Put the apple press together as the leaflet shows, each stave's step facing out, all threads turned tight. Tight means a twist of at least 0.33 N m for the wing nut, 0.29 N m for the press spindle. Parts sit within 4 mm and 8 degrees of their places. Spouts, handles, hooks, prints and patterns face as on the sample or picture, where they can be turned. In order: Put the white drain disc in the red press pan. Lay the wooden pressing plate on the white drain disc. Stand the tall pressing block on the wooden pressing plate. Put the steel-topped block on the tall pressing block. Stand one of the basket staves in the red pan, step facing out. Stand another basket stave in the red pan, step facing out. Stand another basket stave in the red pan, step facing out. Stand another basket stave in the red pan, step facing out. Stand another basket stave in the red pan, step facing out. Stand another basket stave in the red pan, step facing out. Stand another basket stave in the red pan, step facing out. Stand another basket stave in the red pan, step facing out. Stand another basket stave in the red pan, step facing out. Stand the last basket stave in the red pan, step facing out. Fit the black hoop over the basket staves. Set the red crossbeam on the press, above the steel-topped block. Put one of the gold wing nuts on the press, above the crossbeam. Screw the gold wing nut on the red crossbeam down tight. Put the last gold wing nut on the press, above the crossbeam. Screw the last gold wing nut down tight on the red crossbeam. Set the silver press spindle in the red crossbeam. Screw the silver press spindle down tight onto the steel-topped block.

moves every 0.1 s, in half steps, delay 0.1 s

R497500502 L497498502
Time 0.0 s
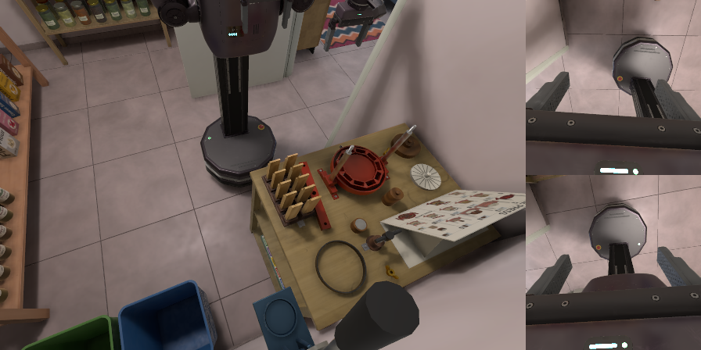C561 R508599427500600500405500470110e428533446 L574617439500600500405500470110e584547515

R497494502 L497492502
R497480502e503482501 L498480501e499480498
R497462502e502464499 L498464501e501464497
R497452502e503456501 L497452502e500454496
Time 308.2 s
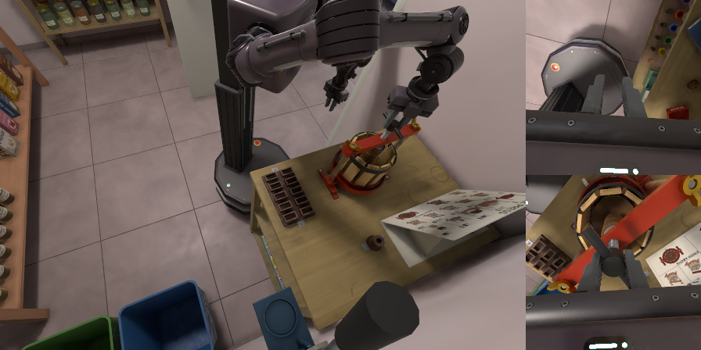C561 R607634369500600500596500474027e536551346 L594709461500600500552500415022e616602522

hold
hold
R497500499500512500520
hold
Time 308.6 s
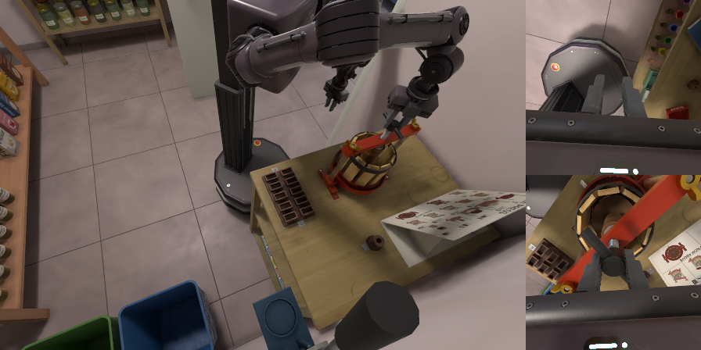C561 R607634369500600500595500470027e536551346 L594709461500600500552500415022e616602522

hold
hold
hold
hold
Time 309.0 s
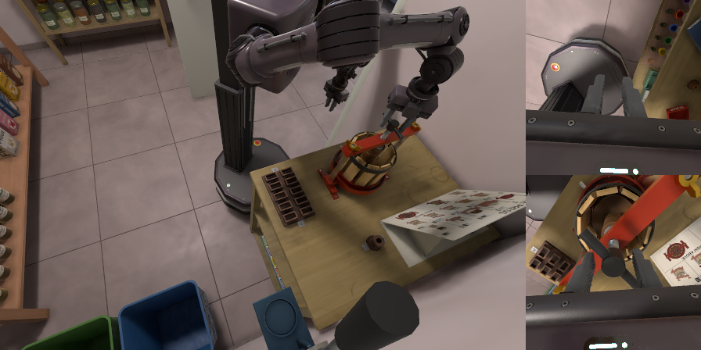C561 R607634369499600500594500466047e536551346 L594709461500600500552500415022e616602522

R497494499
R497478499e496486512
R493458500501500497532e485472521
R476440496e470466517
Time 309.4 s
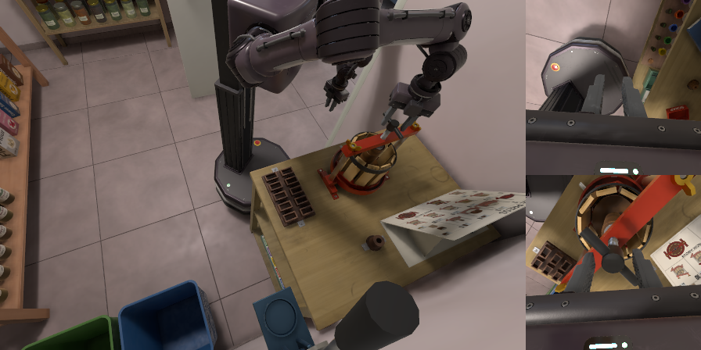C561 R607631369500600500594500465047e536550347 L594709461500600500552500415022e616602522

R455430493e450456515
R429426486500500500500e429456505
R410428482
R407436477
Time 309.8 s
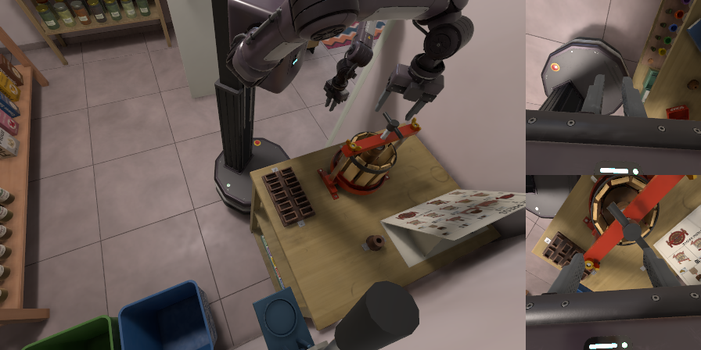C561 R596616367501600500594499465080e523541349 L594709461500600500552500415022e616603522

R413444476e414474503
R431460478e429476512
R454472487
R477486494
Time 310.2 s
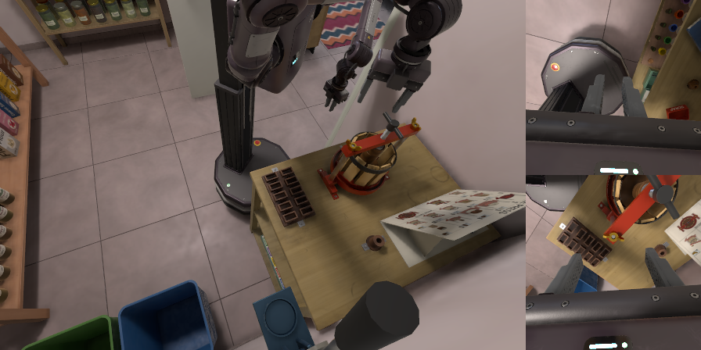C561 R579605363501600500594499465079e504536348 L594709461500600500552500415022e616602522

hold
hold
hold
hold
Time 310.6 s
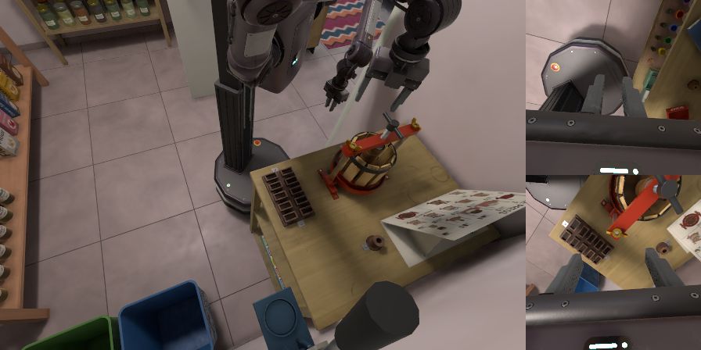C561 R578604362500600500594500465079e502535348 L594709461500600500552500415022e616602521

hold
R496500500
R496500500
R496500500
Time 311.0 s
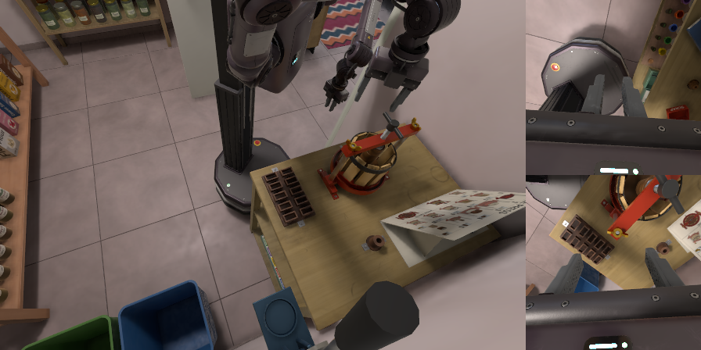C561 R578604362500600500594500465079e502535348 L594709461500600500552500415022e616602522

hold
hold
hold
hold
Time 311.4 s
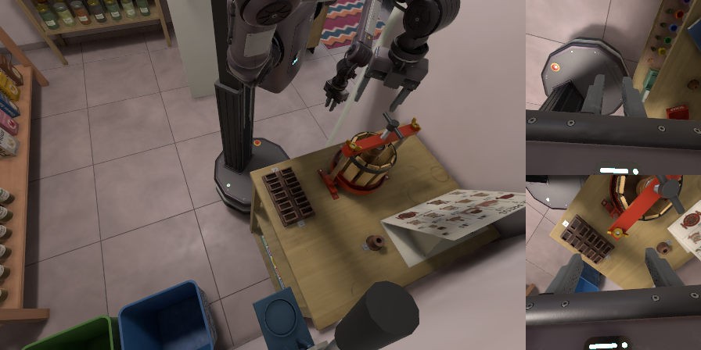C561 R578605362500600500594500465079e502535348 L594709461500600500552500415022e616602522

done
